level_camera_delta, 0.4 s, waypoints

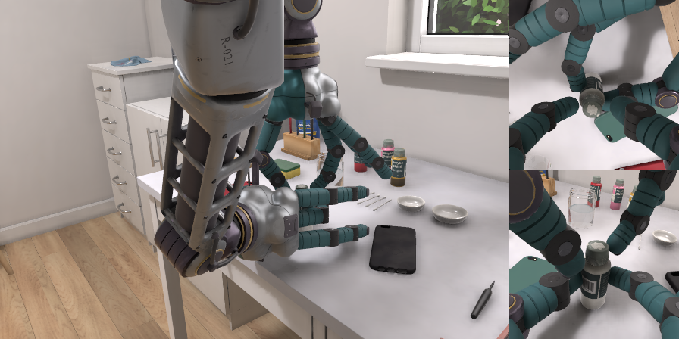R 69 386 830, 50 27 82, 86 -11 -49, 26, tips 0 -27 231, 37 125 233, 0 27 234, -37 125 232. L 72 335 839, 0 100 0, -99 0 -17, 39, tips 0 35 232, 37 -164 206, 0 -32 235, -37 -164 206. Camera 440, -2 34 94, 100 6 0

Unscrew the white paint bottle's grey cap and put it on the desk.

R500504498499500499486t500528488i500500500m500451474r500500500 L501500501500499500497t500498500i500500500m500503500r500499500
